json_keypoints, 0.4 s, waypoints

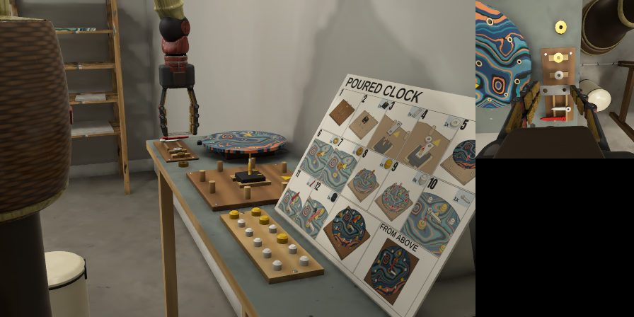R 491 336 71, 0 0 -100, -100 1 0, 67. Base. Camera 200 -1029 369, 31 91 -27, 95 -32 -1
{"arm": {"points": [490.2, 336.5, 190.8, 534.5, 335.7, 71.0, 447.1, 336.7, 70.6]}, "base": [0.0, 0.0, 0.000]}

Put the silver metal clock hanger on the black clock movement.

{"arm": {"points": [530.8, 196.6, 212.4, 569.8, 196.0, 92.4, 492.2, 196.9, 92.3]}, "base": [0.0, 0.1, 0.000]}
